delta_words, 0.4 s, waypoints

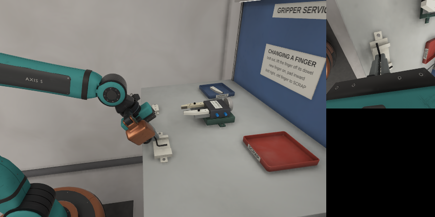R -54 395 524, 50 87 7, 85 -50 16, 4. Base. Camera 1291, -3 47 88, 100 6 0

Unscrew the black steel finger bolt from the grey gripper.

R right 30 up 45 away 28 tipnear 22 ccw 23 tipright 5 close 4 B500500500
